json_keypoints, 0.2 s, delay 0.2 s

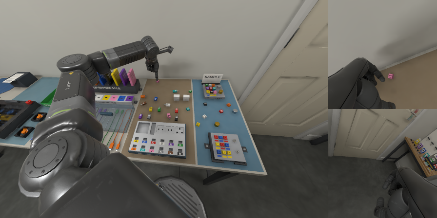R 360 -457 123, 0 0 -100, 98 -20 0, 10, tips 18 29 107, 18 65 108, 7 43 74, -10 40 66, -21 39 59. L 564 489 84, -9 -8 -99, -70 -70 12, 38, tips 15 -1 125, 16 -66 125, 7 -44 74, -10 -40 66, -22 -39 59. Base. Head 37 46. Camera 111 49 500, 47 42 -78, 60 -80 -7
{"right": {"points": [359.7, -456.3, 243.0, 344.8, -453.7, 123.0, 374.6, -459.8, 123.0], "thumb": [17.7, 28.7, 106.8], "index": [17.5, 64.7, 107.6], "middle": [6.5, 43.5, 74.1], "ring": [-10.0, 40.4, 66.3], "little": [-21.1, 39.2, 59.3]}, "left": {"points": [574.5, 499.0, 203.1, 543.6, 468.5, 87.5, 584.6, 509.3, 80.5], "thumb": [15.1, -1.3, 124.7], "index": [15.6, -65.6, 125.2], "middle": [6.8, -43.7, 74.1], "ring": [-10.0, -40.0, 66.5], "little": [-21.5, -39.2, 59.2]}, "base": [0.0, 0.0, 0.000], "head": [0.650, 0.799]}

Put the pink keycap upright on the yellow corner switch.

{"right": {"points": [359.7, -456.6, 242.9, 344.6, -453.8, 122.9, 374.7, -460.0, 122.9], "thumb": [17.7, 28.8, 106.7], "index": [17.4, 64.5, 107.6], "middle": [6.5, 43.6, 74.3], "ring": [-10.1, 40.6, 66.3], "little": [-20.8, 39.1, 59.2]}, "left": {"points": [587.0, 505.7, 196.5, 562.0, 493.9, 77.9, 599.2, 510.7, 75.5], "thumb": [15.1, -20.5, 124.2], "index": [15.5, -65.0, 125.1], "middle": [6.2, -43.9, 73.8], "ring": [-10.1, -40.1, 66.8], "little": [-21.2, -39.2, 59.2]}, "base": [0.0, 0.1, 0.000]}
